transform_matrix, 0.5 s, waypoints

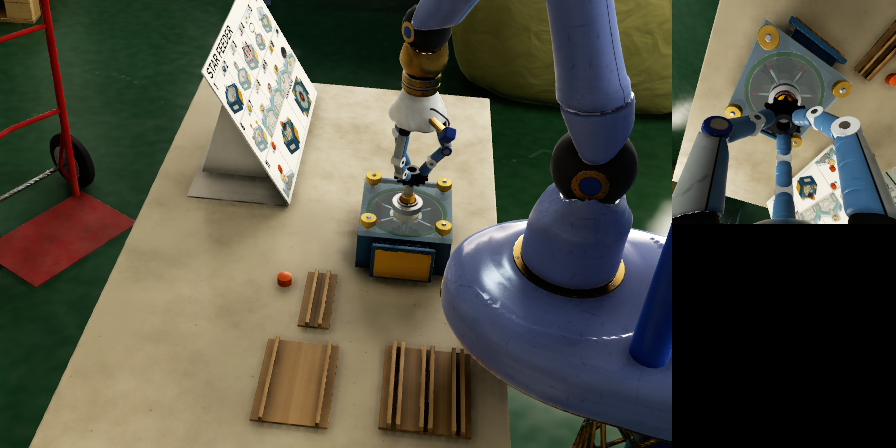R 334 -155 161, 0 0 -100, 97 24 0, 23, tips 0 -20 145, 17 9 145, -17 10 146. Base. Camera 110 1051 980, 22 -76 -61, -95 -31 4
matrix: -0.239 0.971 -0.003 0.334 0.971 0.239 -0.002 -0.155 -0.002 -0.003 -1.000 0.161; gripper: 0.023; thumb: 0.000 -0.020 0.145; index: 0.017 0.009 0.145; middle: -0.017 0.010 0.146
base: 0.000 0.000 0.000

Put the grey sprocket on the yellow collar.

matrix: -0.238 0.971 -0.003 0.334 0.971 0.238 -0.002 -0.154 -0.001 -0.004 -1.000 0.149; gripper: 0.009; thumb: 0.000 -0.010 0.141; index: 0.004 0.001 0.137; middle: -0.006 0.003 0.140
